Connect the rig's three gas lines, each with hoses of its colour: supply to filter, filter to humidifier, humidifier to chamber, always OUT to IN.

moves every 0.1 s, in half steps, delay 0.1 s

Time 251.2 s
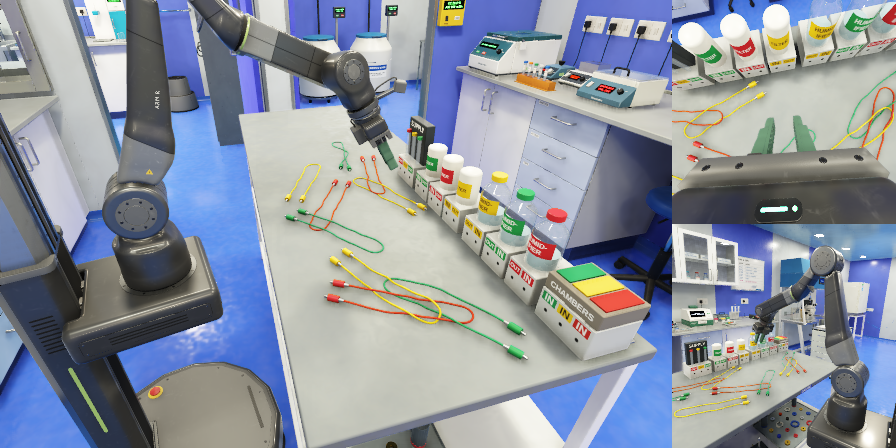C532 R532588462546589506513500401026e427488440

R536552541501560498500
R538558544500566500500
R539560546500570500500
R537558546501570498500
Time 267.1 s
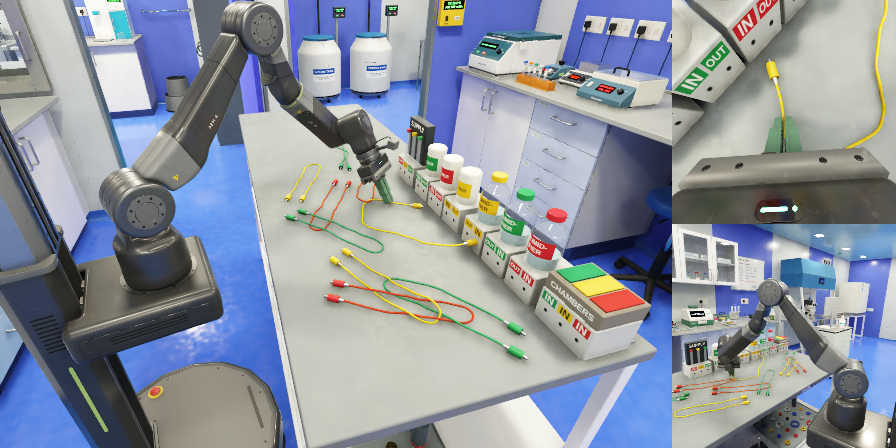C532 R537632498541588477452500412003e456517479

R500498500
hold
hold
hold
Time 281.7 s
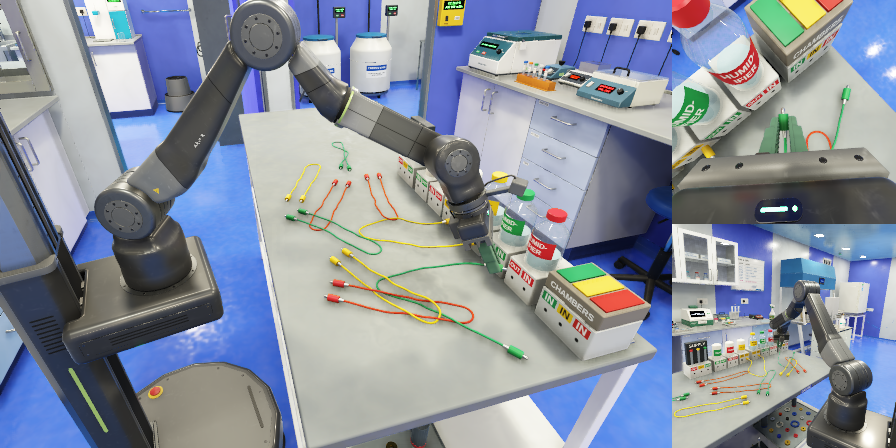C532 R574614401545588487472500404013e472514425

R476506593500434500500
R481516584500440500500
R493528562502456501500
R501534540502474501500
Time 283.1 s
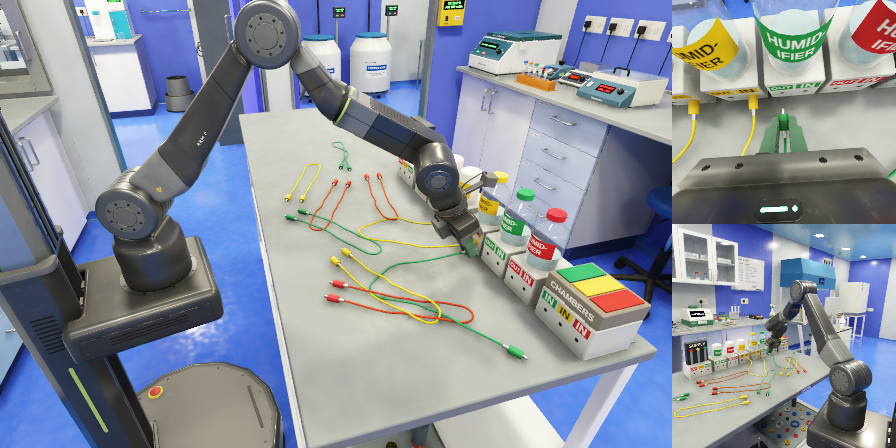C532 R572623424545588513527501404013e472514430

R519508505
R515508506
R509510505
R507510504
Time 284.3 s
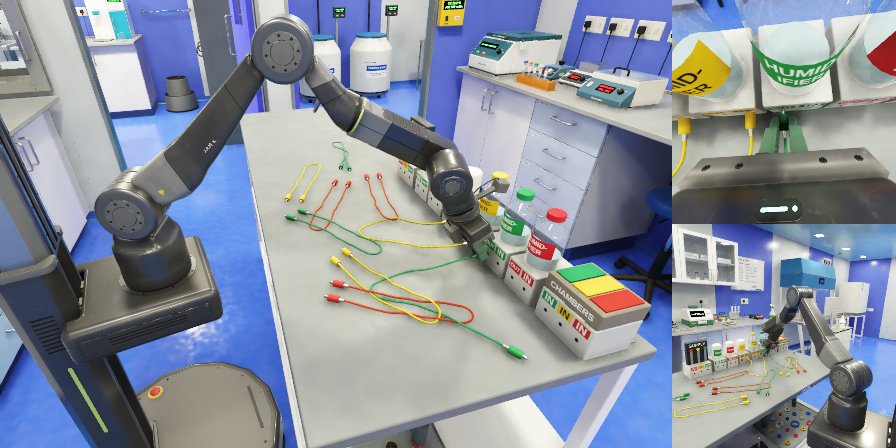C532 R579627425545588513527500404013e478521431

R527496508
R529496508500500492500
R529496508
R529496508501502490500
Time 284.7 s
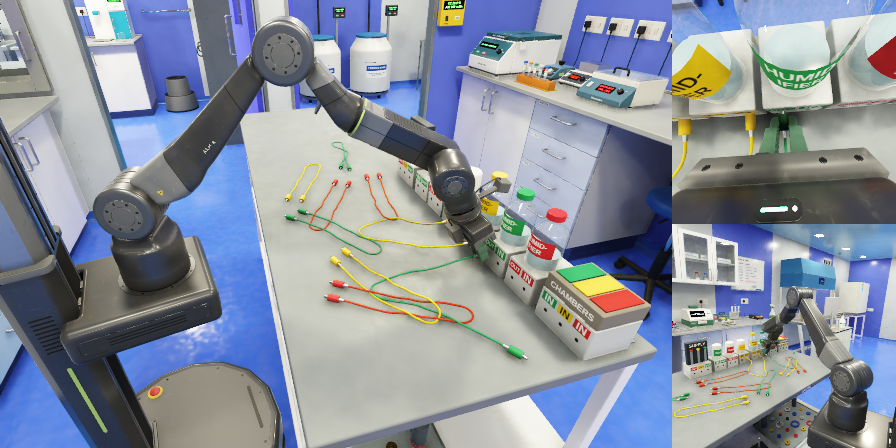C532 R579627426544589513527501404013e479522431

hold
hold
R529494508501500490500
R533494509501500488500
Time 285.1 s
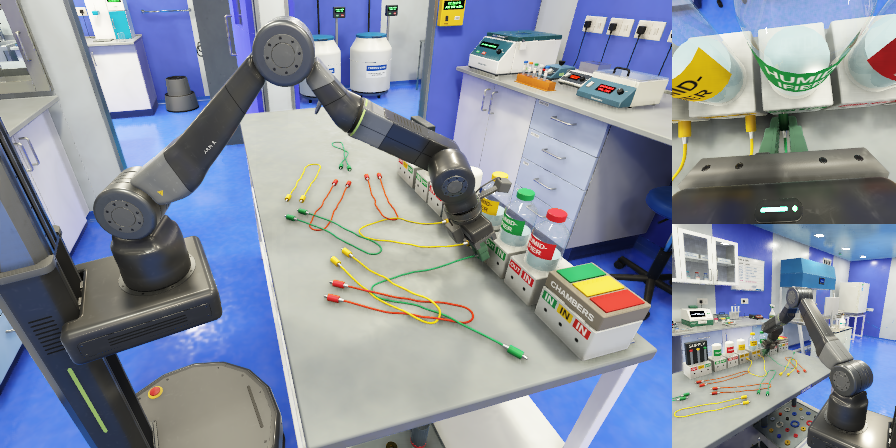C532 R580627426545588512526500403013e479522431

hold
hold
R512496503502500494500
R496498499500500500500
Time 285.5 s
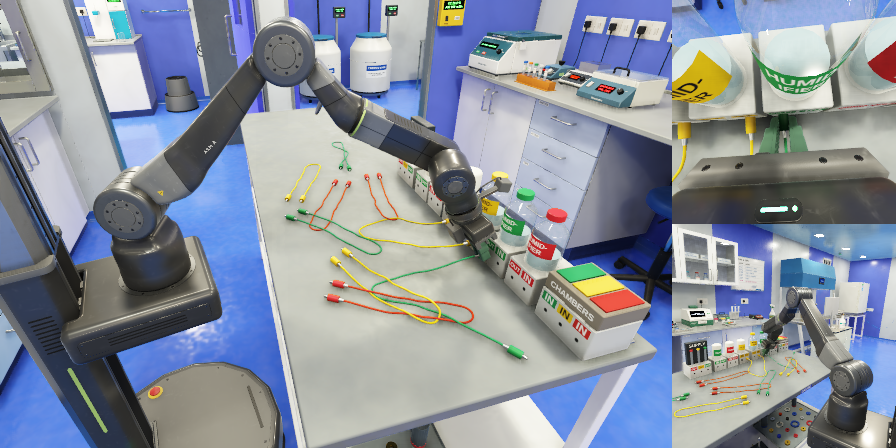C532 R580627426545588513526500403013e479522431

R494498498
R494498500
hold
hold
R494498500500500500514
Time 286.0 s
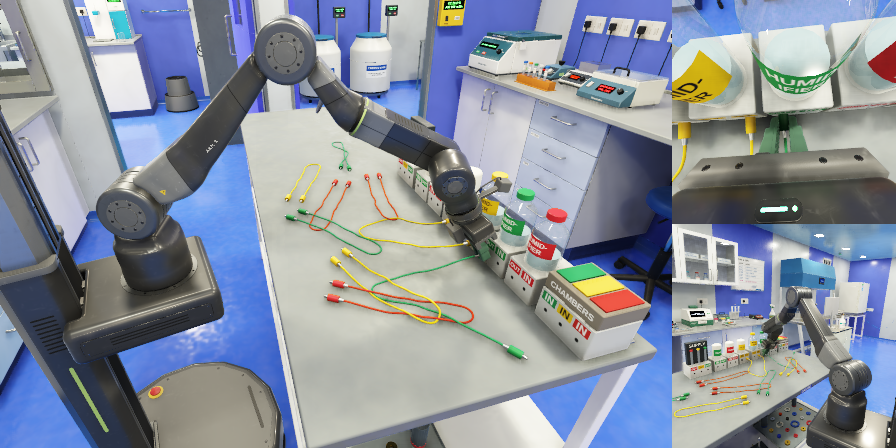C532 R580627426546588513526500403013e478521431

hold
hold
hold
hold
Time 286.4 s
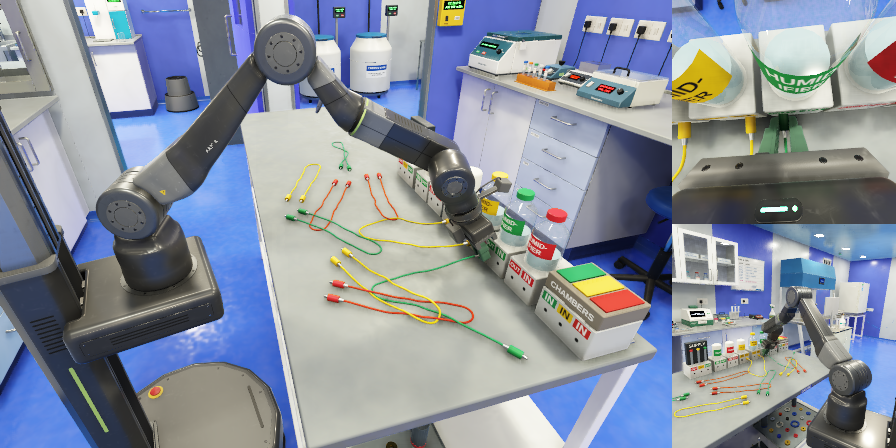C532 R580627426546588513526500404023e478521431

hold
R496488501
R486468498
R480454482498506499500
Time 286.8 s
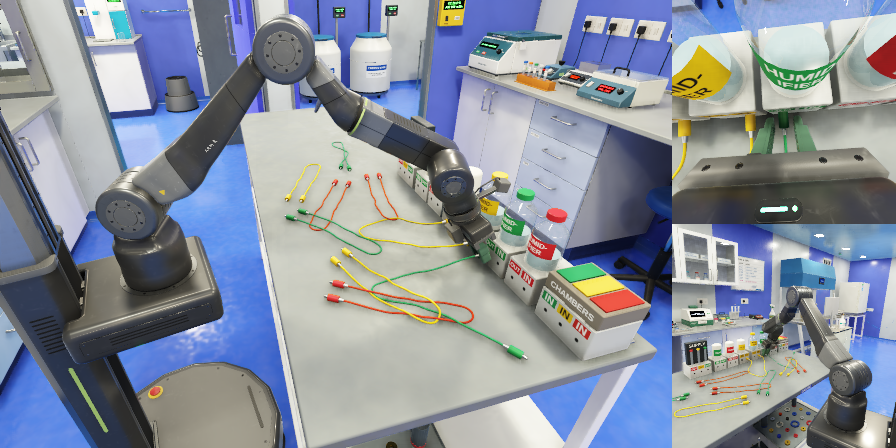C532 R579626426545588513526500403027e478520431

R478448459499516498500
R484456431501530498500
R490472404501542496500
R495488391500550494500
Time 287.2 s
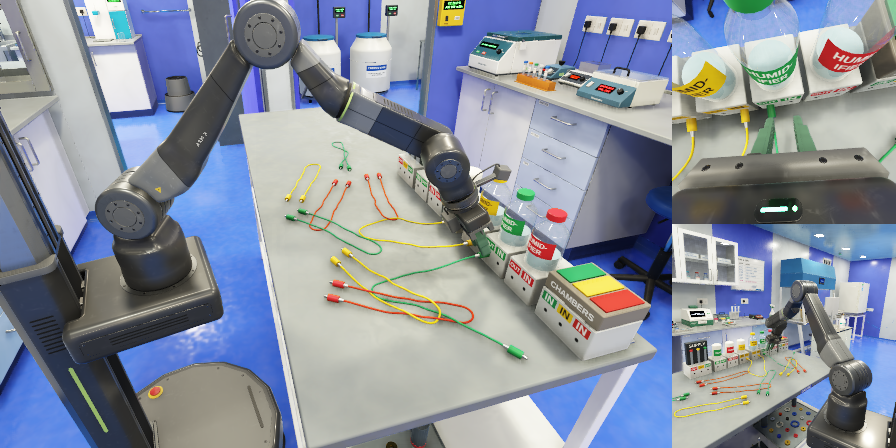C532 R575617417548588507514500401027e471514428

R499494385500552494500
R501496386500552494500
R499498385497554495500
R496500389495552495500
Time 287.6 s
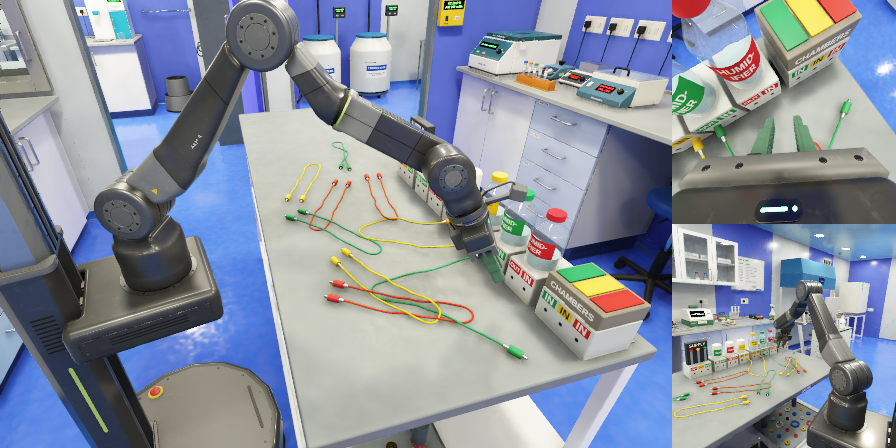C532 R575615392550586488476501403027e472514421

R496504395495550495500
R498508410497542495500
R498516433497532497500
R497520458499520498500
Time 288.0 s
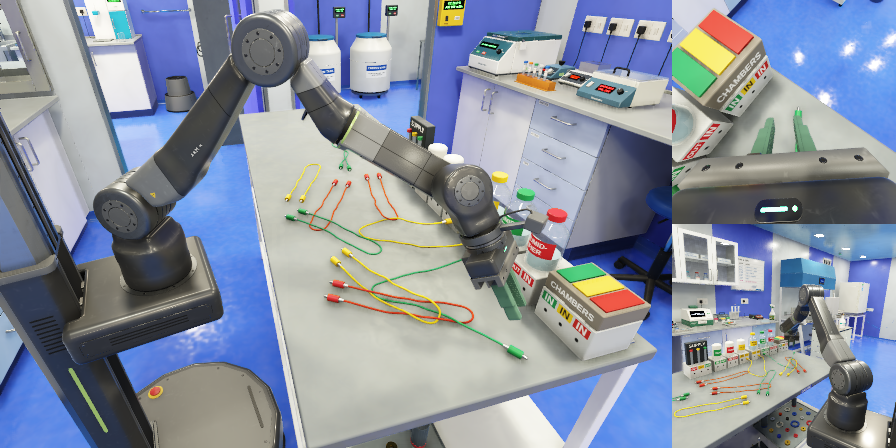C532 R575616369545584469443500418027e475519414

R497518482499510498500
R495510495
R496506501
hold
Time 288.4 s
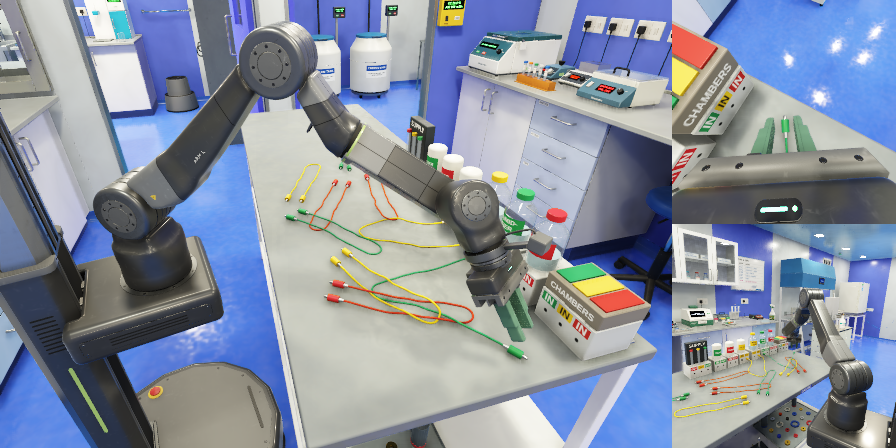C532 R575620363543583464435500424027e478522412

hold
hold
R498512501500502500500
R495526503
R495536503500502500500
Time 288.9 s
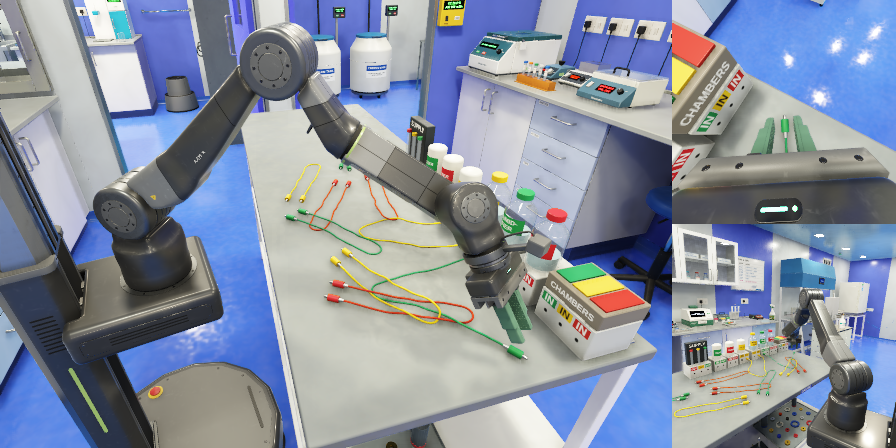C532 R575622363542583463435500424027e479523412

R495536503500502500500
R495532503
R498522501
R498510501
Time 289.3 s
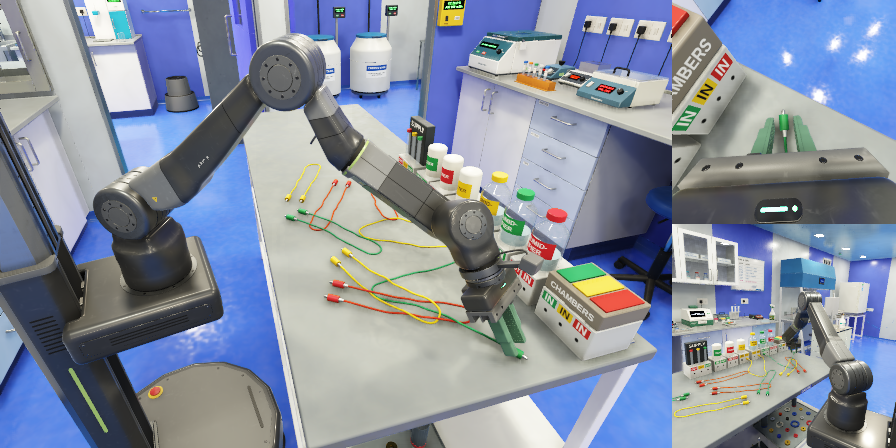C532 R575630364542583463434500425027e481526412

R498504501
R498502501
hold
hold
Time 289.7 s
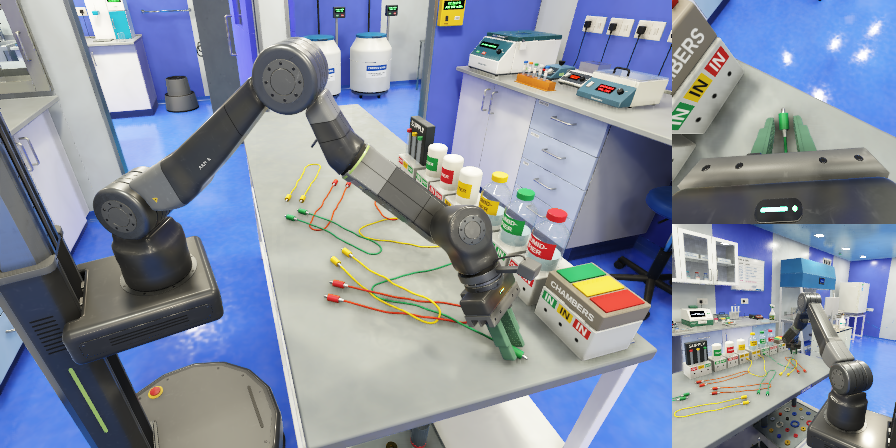C532 R575632364542583463434500425027e482527411

R498496499500500500473
hold
hold
hold
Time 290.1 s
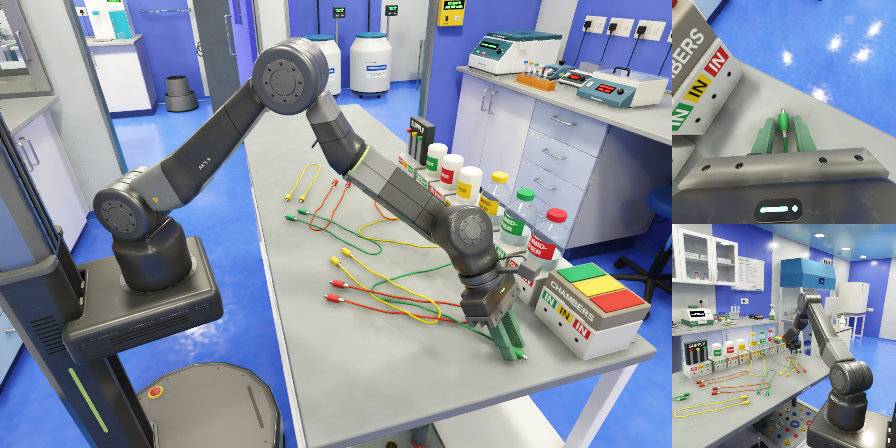C532 R575632364542583463434500425026e482528411

hold
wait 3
R498476501
R497454503500498500500
R500436508500488500500
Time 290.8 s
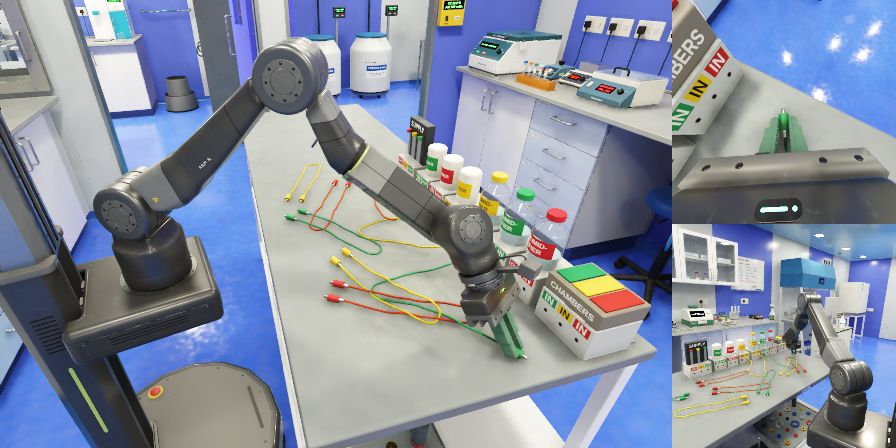C532 R575631364542583463434500425013e482527412

R504432516500472500500
R508448523500454500500
R510472530500442500500
R513488535500436500500
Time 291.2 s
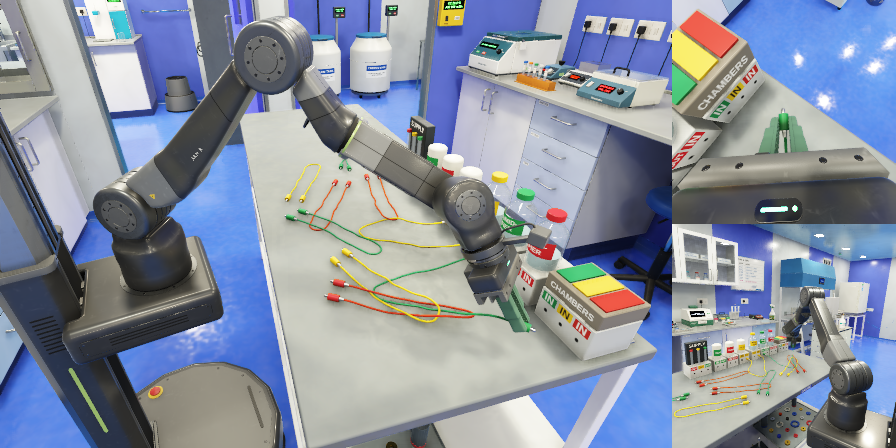C532 R576618367548583472450500413013e476519412

R513494537500432500500
R513496537500432500500
R513502537502436501500
R514514531502450501500
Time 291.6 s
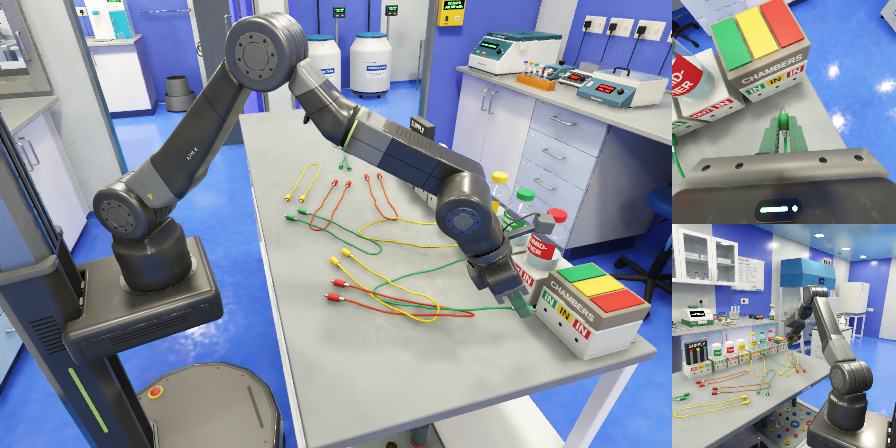C532 R579617374556583498497499400013e474519409

R516524525501464498500
R514522516501478498500
R509516507500492500500
R501508502
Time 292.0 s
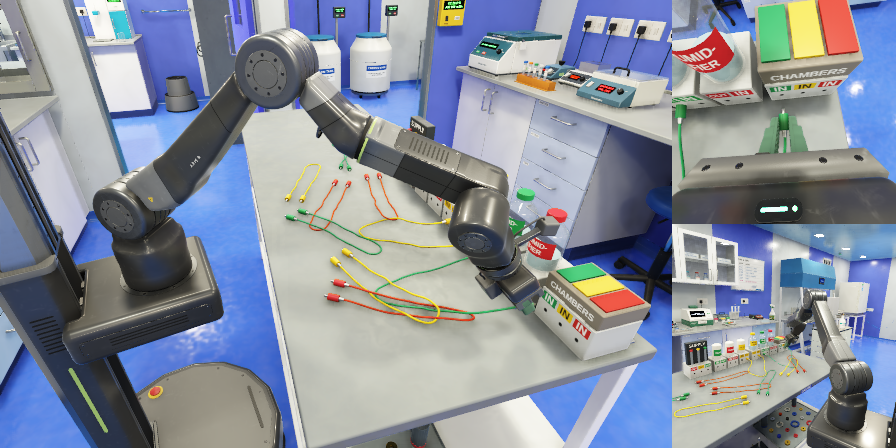C532 R583621380554583515526500403013e478524406

R499504502
R498500501
hold
hold
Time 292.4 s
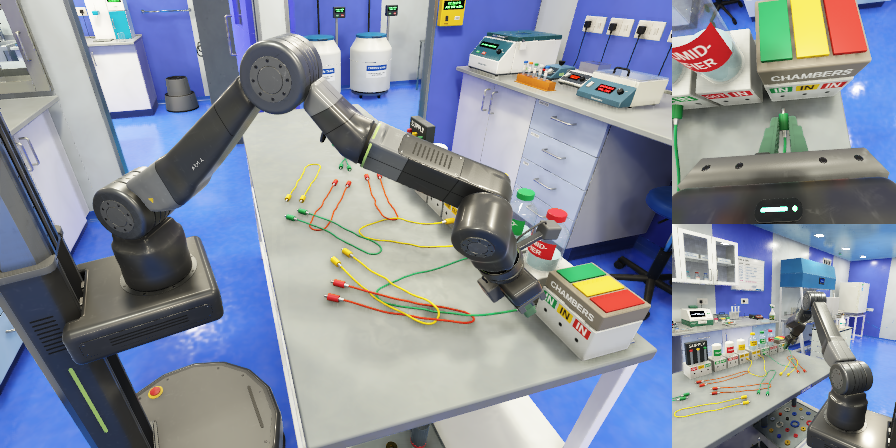C532 R584623380554583515526500403013e479526406

hold
hold
R508500502
R515504504
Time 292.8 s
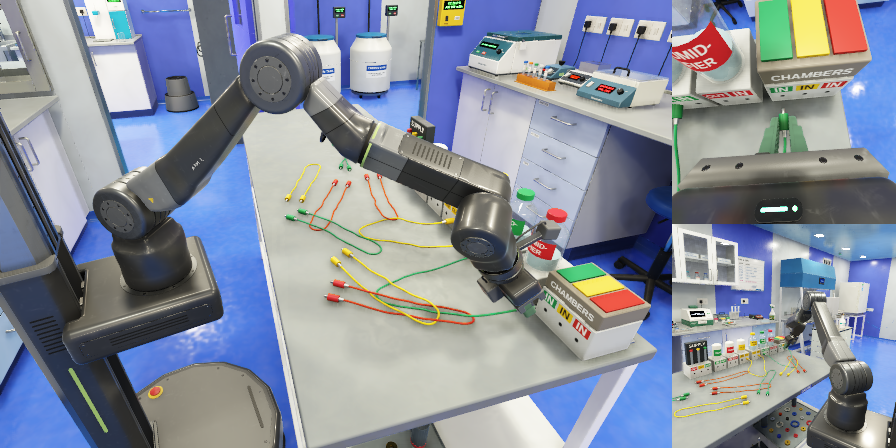C532 R584623380554583515526500403013e479525406

R517508505
R515508506
R511510505
R507510504
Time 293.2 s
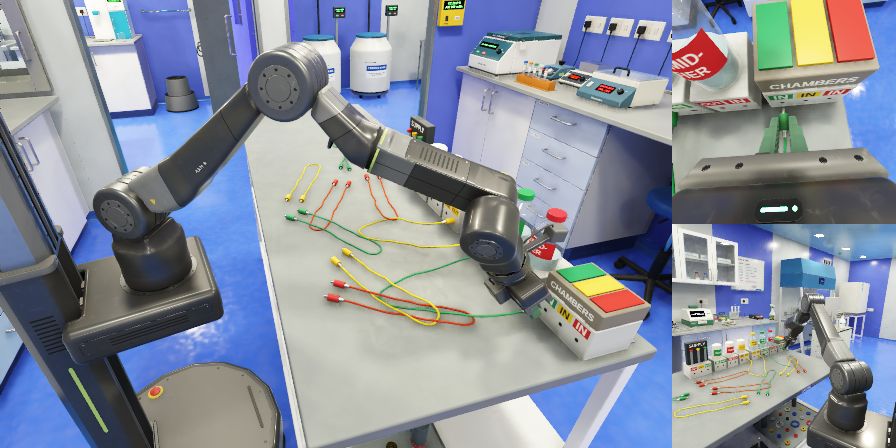C532 R588625381554583515526500403013e482529406

R505508504
R505502504
R508498502
R508496502501498498500
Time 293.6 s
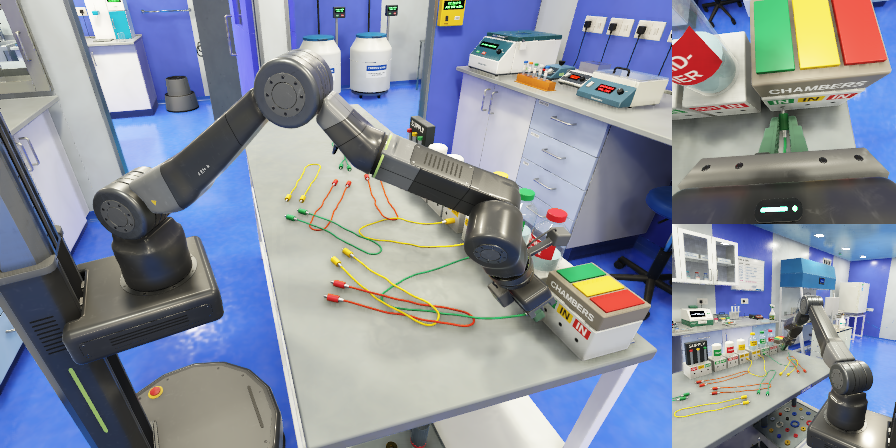C532 R589627381554583515526500403013e484531406

R509496505
R513496506499500496500
R517496507
R519496505500502494500
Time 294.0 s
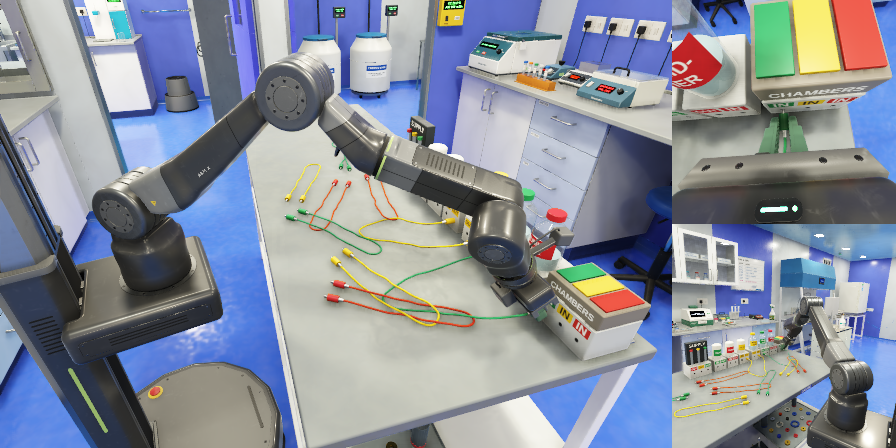C532 R590627381554583515527500404013e484532406

R523496506
R527496508500500492500
R529496508
R533496507501502490500
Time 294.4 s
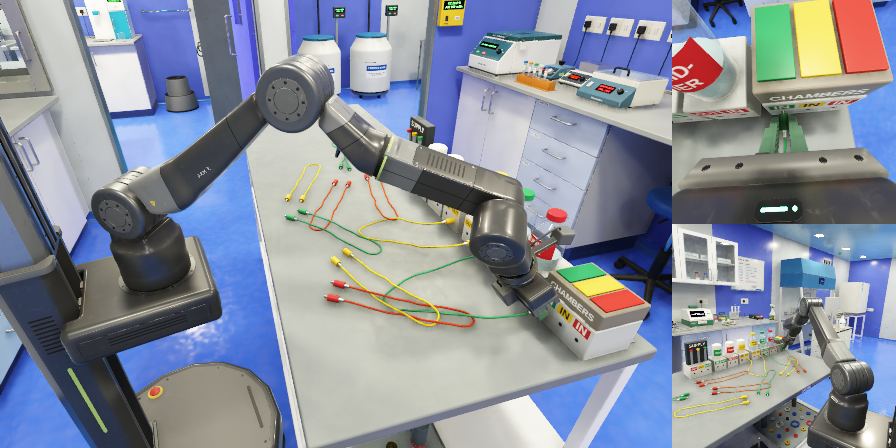C532 R591627382553583515527500404013e485533406

R533496509501502490500
hold
R527496508
hold
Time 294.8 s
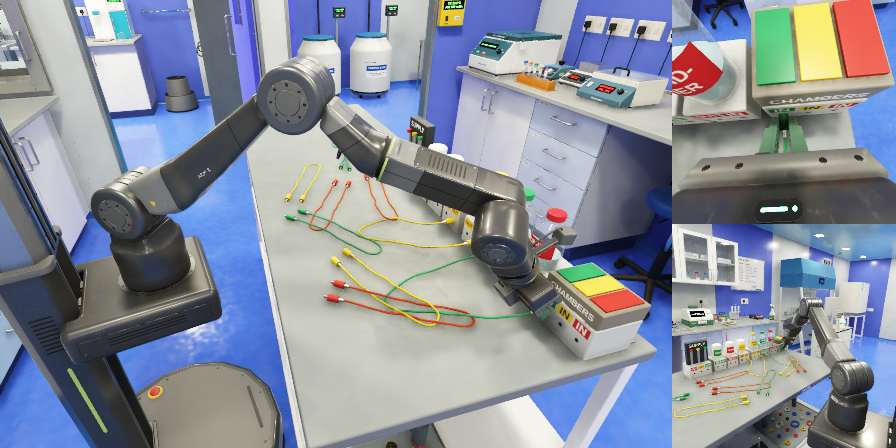C532 R592627382554583516527501404013e485534406

R523496506
R510498503499500496500
R498498499498500499500
R494498500
